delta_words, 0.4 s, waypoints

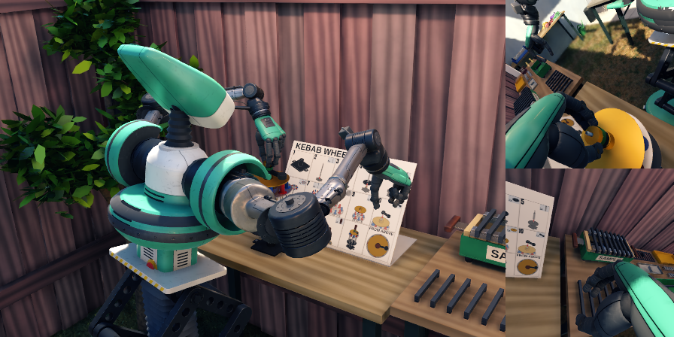R 306 586 1254, -7 99 16, 92 1 38, 34, tips 15 22 124, 24 71 126, 6 71 126, -10 40 66, -22 39 59. L 19 587 1593, -1 100 0, -47 0 88, 24, tips 15 -26 125, 24 -65 125, 6 -66 126, -10 -43 56, -22 -42 51. Base. Camera 888, -2 36 93, 100 5 0

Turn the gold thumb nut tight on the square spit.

R right 0 close 1t500501500r500500500l501501499 L right 1 up 1 ccw 49 open 11t500505500i500494500m500494500r500502504l500502503 B500500500
